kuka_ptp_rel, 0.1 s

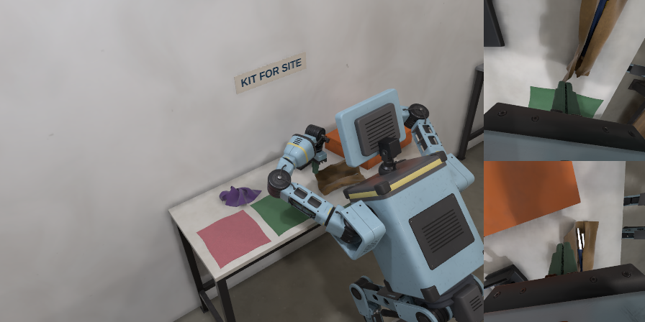R joints 153 30 -90 101 -66 99 -18, 487 -115 110, -1 -1 -100, -100 -1 1, 1. L joints 147 28 -82 99 -71 104 -17, 496 111 110, 0 2 -100, -100 2 0, 1. Torso joints 217. Base. Camera -668 1016 1213, 75 -34 -56, -49 -86 -13

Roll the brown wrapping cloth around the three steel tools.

R: PTP_REL {A1 0.13, A2 -0.03, A3 0.10, A4 -0.05, A5 0.15, A6 0.14, A7 0.04}
R: GRIP(0.0)
L: PTP_REL {A1 0.17, A2 -0.01, A3 0.12, A4 -0.07, A5 0.18, A6 0.18, A7 0.03}
L: GRIP(0.0)
